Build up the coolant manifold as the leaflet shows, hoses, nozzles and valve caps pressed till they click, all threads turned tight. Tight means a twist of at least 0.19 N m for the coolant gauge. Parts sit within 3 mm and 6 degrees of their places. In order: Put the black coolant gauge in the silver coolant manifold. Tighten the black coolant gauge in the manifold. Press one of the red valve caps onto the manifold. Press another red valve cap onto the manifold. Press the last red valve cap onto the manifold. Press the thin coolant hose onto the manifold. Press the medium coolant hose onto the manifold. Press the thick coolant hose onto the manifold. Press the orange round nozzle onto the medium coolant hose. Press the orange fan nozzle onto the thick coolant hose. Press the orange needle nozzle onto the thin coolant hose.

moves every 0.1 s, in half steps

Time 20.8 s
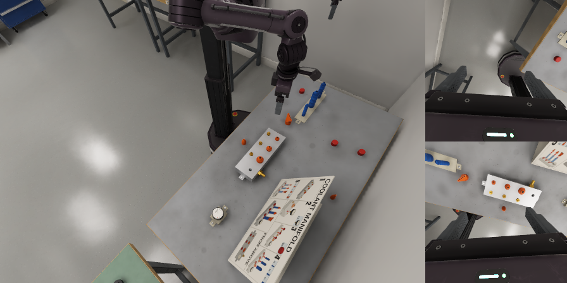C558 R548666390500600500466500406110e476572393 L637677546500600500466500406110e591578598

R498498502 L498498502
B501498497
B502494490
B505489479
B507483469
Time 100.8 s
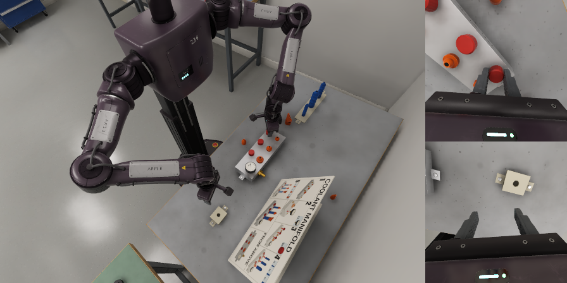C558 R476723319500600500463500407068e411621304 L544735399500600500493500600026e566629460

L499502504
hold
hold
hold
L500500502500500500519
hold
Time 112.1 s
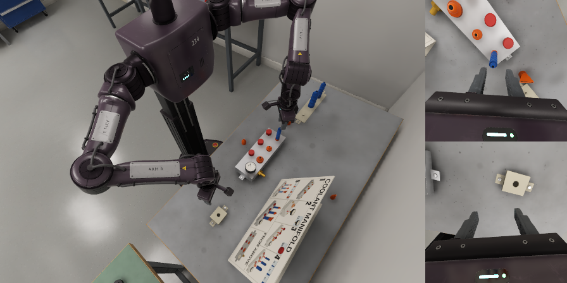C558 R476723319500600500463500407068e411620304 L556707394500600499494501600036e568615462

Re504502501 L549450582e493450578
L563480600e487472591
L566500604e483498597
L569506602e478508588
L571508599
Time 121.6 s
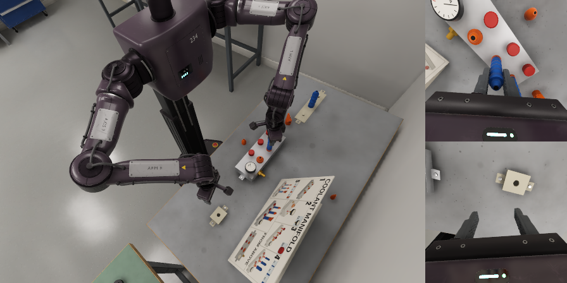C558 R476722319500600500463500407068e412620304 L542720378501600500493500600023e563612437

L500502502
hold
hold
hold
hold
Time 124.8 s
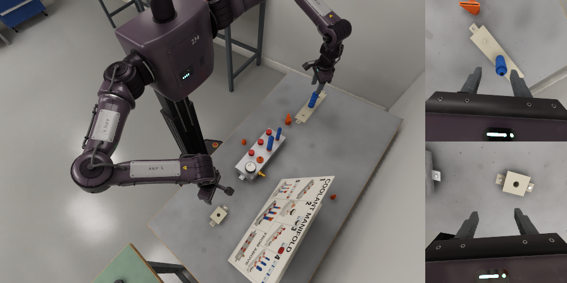C558 R476722319500600500463500407068e411620304 L604708444499600500493500600053e560608495

L531518524e507520493
L512514512
hold
hold
L496496499
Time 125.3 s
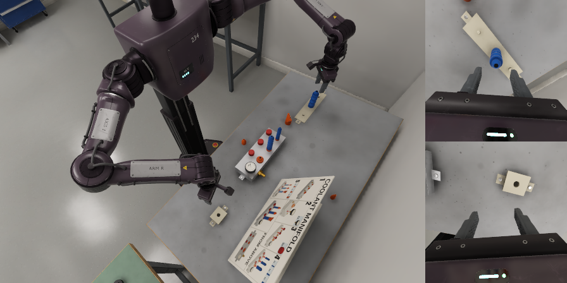C558 R476722319500600500463500407068e412619304 L609711447500600500493500600053e561610494

hold
hold
L496498499
L494498499
hold
L496496499
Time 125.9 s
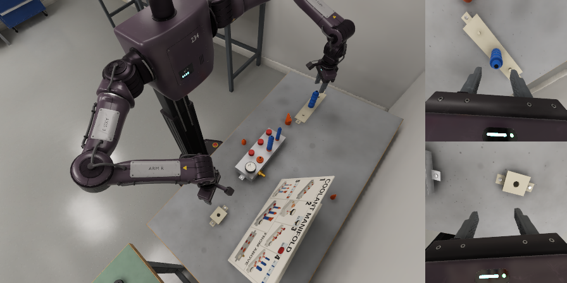C558 R476722319500600500463500407068e412619304 L608711447500600500493500600053e561610495

hold
hold
Re500510500 L494524501e503516494
L494550501
L494562501
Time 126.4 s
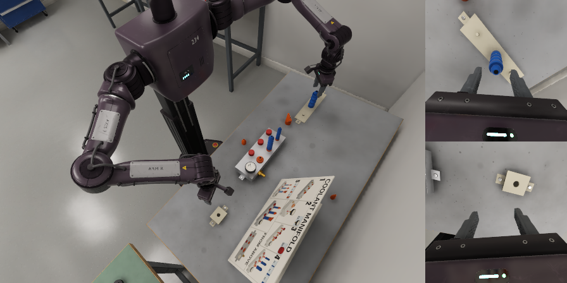C558 R476722319500600500463500407068e411621304 L608718447500600500493500600053e561613494

L496562499
L496554501
L498536502
L496516499
L496502501
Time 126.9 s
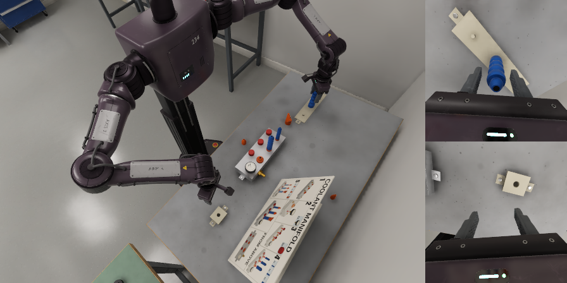C558 R476722319500600500463500407068e411620304 L608729447499600500493500600053e563617489

hold
L498496500498500500465
L498498500
hold
hold
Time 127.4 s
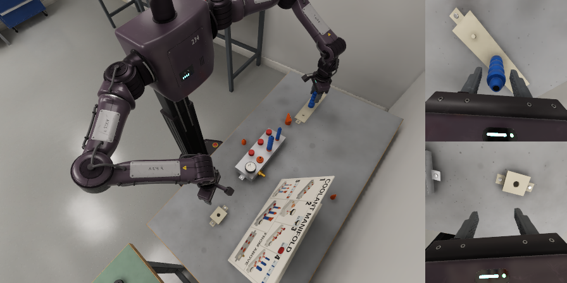C558 R476722319500600500463500407068e411620304 L608729447500600499493501600052e563617490

hold
hold
hold
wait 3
L496468499
L493438495
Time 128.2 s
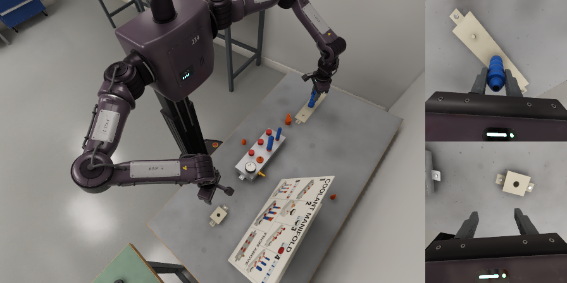C558 R476722319500600500463500407068e411620304 L608727447500600499493501600030e562617491

L476420470
L453418445
L438428423502500500500
L431442412e513478463
L428452407e517478452
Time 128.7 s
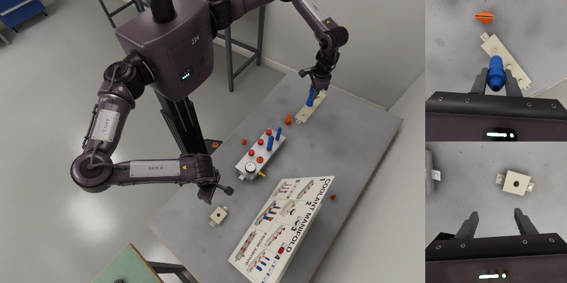C558 R476722319500600500463500407068e411621304 L595708431500600500493500600030e562611491

L428456407e518480442
L426460405
L424462407e516476426
L422462408e512466417
L424460407e505454408
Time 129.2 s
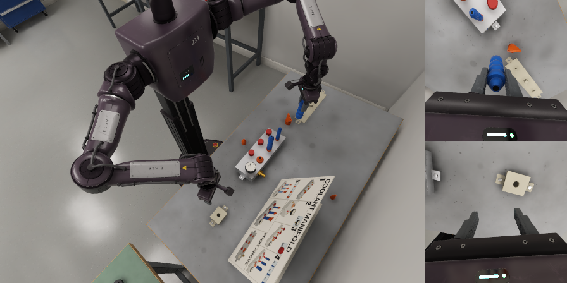C558 R476722319500600500463500407068e411620304 L576697404500600500493500600030e566604474

L422460408e499460407
L419460412e491458408
L416462418500500500500e485462407
L414462421e478468408
L407464427e470464411
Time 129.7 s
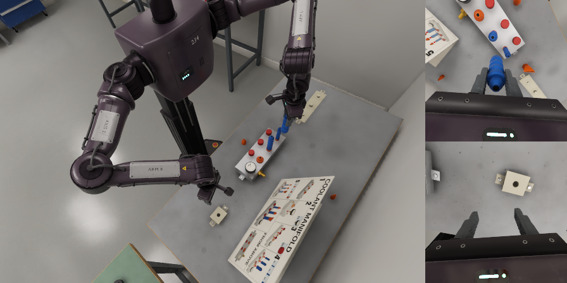C558 R476722319500600500463500407068e411620304 L553686380500600501493499600030e563592449

L404470432e465470414
L407506441e469500417
L418546452
L446574470
L476586487
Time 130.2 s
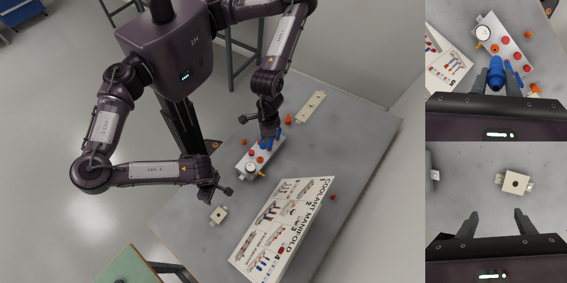C558 R476722319500600500463500407068e411621304 L531692364500600501493499600030e556594428

L492574499
L497552504
L499526504
hold
hold
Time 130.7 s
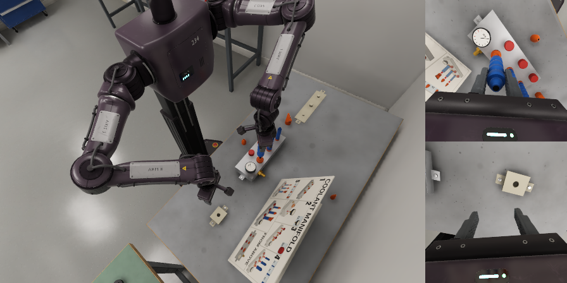C558 R476722319500600500463500407068e411620304 L530705364500600500493500600030e556602424

hold
hold
hold
L501498504
L503498505
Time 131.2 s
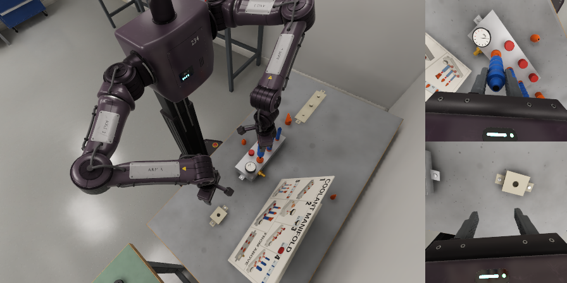C558 R476722319500600500463500407068e411621304 L530705363500600500493500600030e556601424

hold
hold
L499518504
L499536504
L500540502
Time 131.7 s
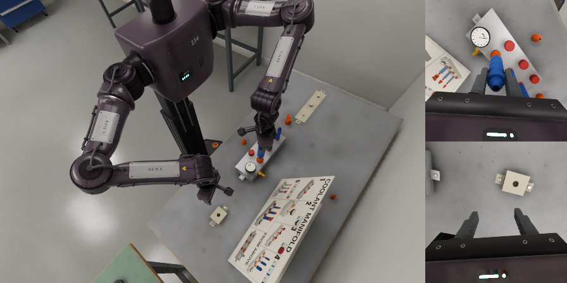C558 R476722319500600500463500407068e411621304 L530709364500600500493500600030e556604424

L500534502498500500500
L499526504
L499518504
L499516504
L499516504
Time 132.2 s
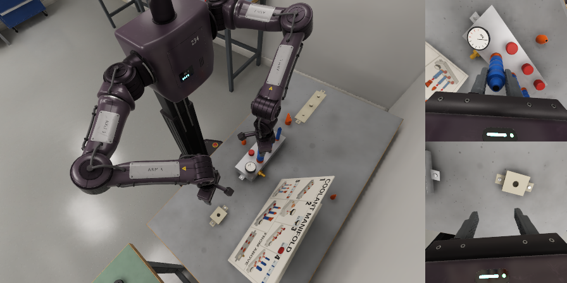C558 R476722319500600500463500407068e411620304 L530716364500600500493500600030e556609422

L499516504
L499516504
L499518504
L499524504
L499526504
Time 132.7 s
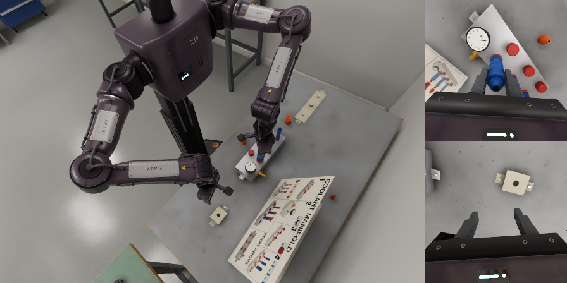C558 R476722319500600500463500407068e411620304 L530718364500600500493500600030e555610422

L499522504
L499514504
L499504504
L499502504
hold
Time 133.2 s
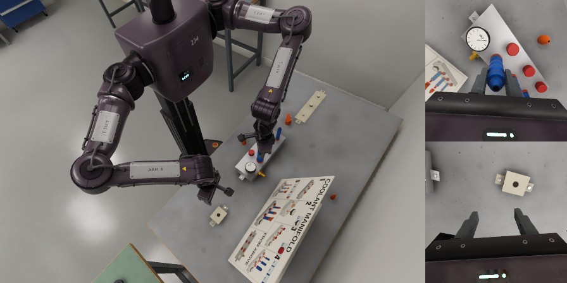C558 R476723319500600500463500407068e411621304 L530718364500600500493500600030e556610422

hold
hold
hold
L499502504500500500519
hold
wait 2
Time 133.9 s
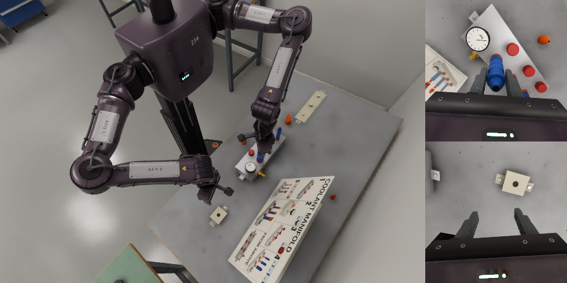C558 R476722319500600500463500407068e411621304 L530719364500600500493500600040e556610422

hold
L500498502
L500492502
L500472502
L499448504
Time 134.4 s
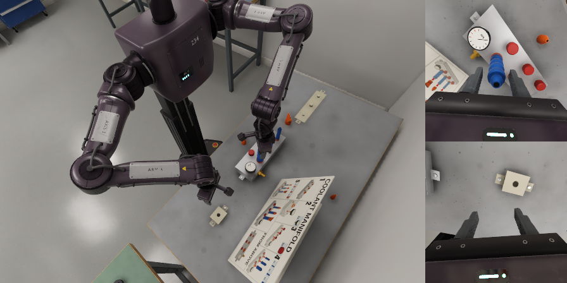C558 R476722319500600500463500407068e411620304 L530715363500600500493500600049e556609423

L495420505
L486410510500500500497
L458450526
L433504547e499504496
L438544568e506520503
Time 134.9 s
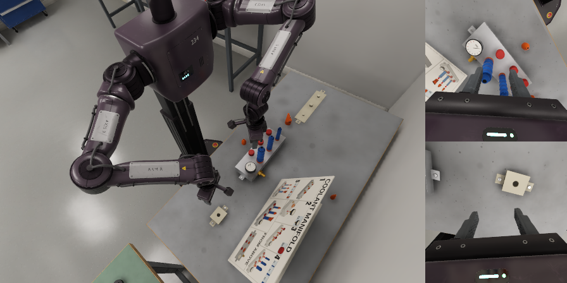C558 R476722319500600500463500407068e411620304 L520704371500600500493501600047e557602426

L457562581
L474568589
L484568589
L488570573
L491570553
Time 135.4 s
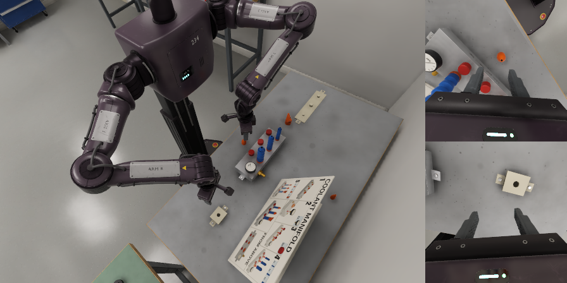C558 R476722319500600500463500407068e411620304 L514721390500600500493500600046e561613432

L494558531
L498542514e497522495
L499522506
hold
hold
hold
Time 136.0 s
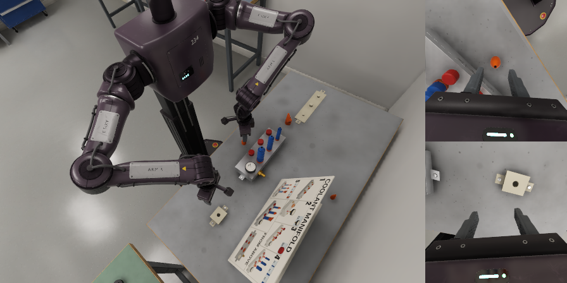C558 R476723319500600500463500407068e411620304 L513731395500600500493500600046e561618432

hold
hold
L498500500
hold
hold
hold
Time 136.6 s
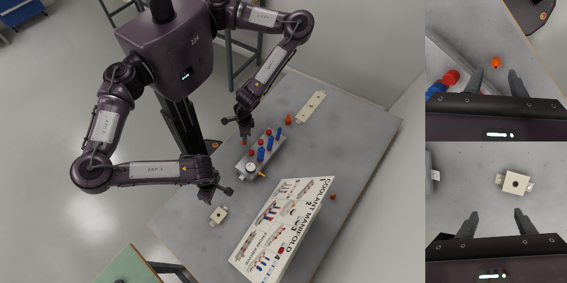C558 R476722319500600500463500407068e411620304 L513731394500600500493500600046e561619431

L499520504
L499544504502500500500
L500556502
L500554500e494546501
L502544502e498548514
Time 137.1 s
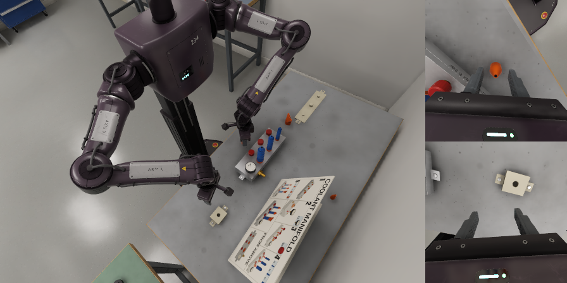C558 R476722319500600500463500407068e411620304 L513741394500600501493499600046e559627430

L501530504
L499514504
hold
L500500502
L500500502498500500465
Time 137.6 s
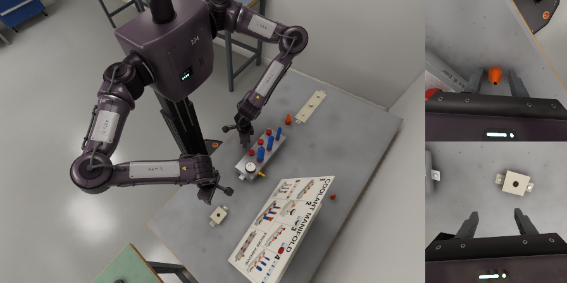C558 R476722319500600500463500407068e411620304 L513747394500600501493499600046e559631431

hold
hold
hold
hold
hold
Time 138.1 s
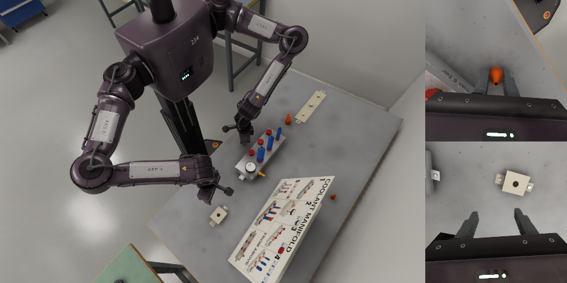C558 R476722319500600500463500407068e411620304 L513747394500600500493500600024e559631432

hold
hold
L502468502
L502432502
L504404499
L511386495e518424517
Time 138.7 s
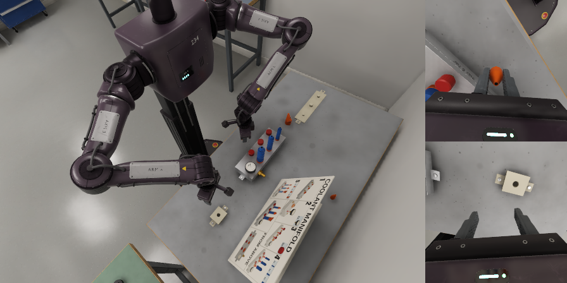C558 R476722319500600500463500407068e411620304 L514734394500600500493500600023e561624434

Re504504501 L524378489e513416522
L537380481e510422528
L559396470e507436533
Re506498499 L578418458e502448527
L587440454e501462520
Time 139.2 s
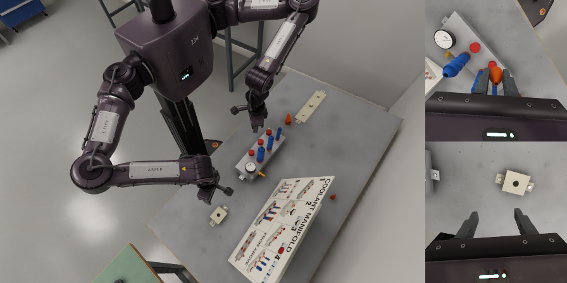C558 R476723319500600500463500407068e411621304 L527704386500600500493500600023e564604442

L585460453e496476501
L565484465
L543498478
L519504491
hold
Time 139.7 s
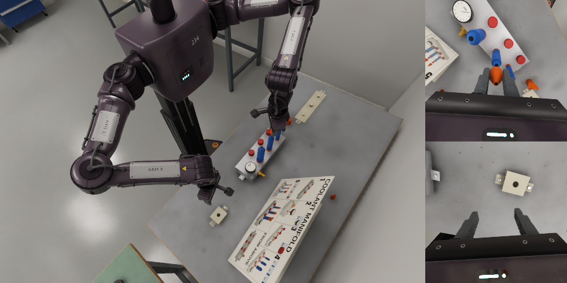C558 R476723319500600500463500407068e411620304 L543700377500600500493500600023e564601442

hold
hold
L497514504
L497528506
L497530506
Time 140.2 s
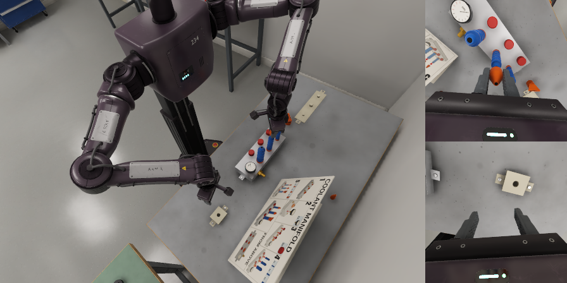C558 R476722319500600500463500407068e411620304 L542703378500600500493500600023e564603442

L497526504
L497522504
L499518504
L499516504
L500516502
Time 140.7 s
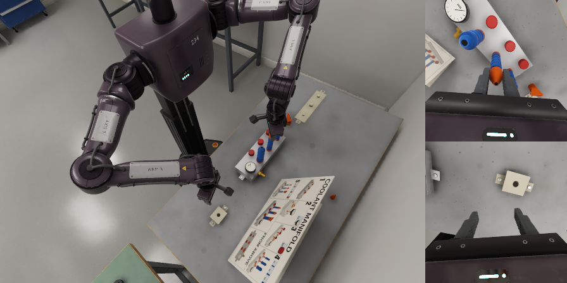C558 R476722319500600500463500407068e411620304 L542709378500600500493500600023e564606441

L499520504
L499524504
hold
hold
L499508504
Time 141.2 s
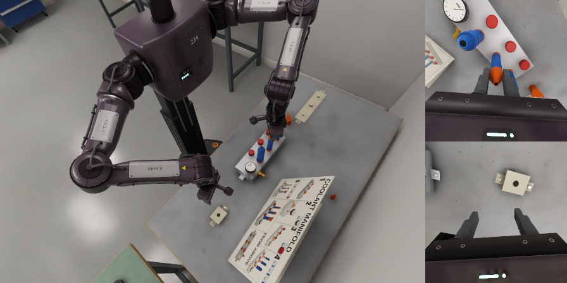C558 R476722319500600500463500407068e411620304 L542711378500600500493500600023e564608440

L499502504
hold
hold
L497500504
hold
L499500504500502502520
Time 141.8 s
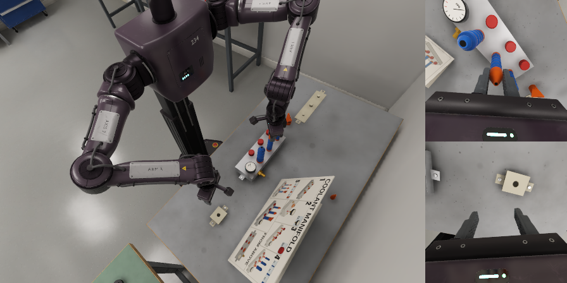C558 R476722319500600500463500407068e411620304 L542711378500600500493500600023e564607440

hold
L497500504500500500500
hold
hold
hold
L500496502
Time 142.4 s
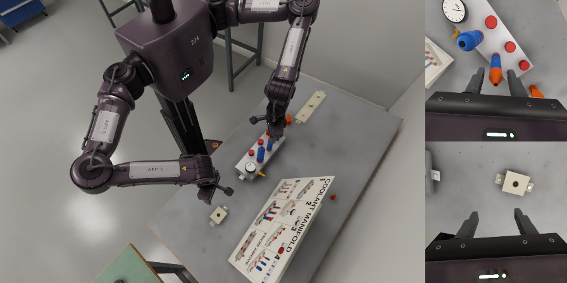C558 R476722319500600500463500407068e411620304 L542711378500600500494500600043e564608440

L500476502
L501450504e499470508
L512428512e499456520
L529424524500504500511
L553464544500526502500
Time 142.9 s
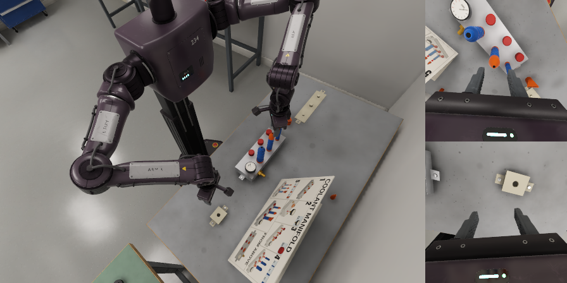C558 R476723319500600500463500407068e411620304 L545697380500600500495500600043e564599446

L574510561501550504500
L579538572501570506500
L572546577501584506500
L559548583503592506500e502502541
L546548589505596507500e501506535
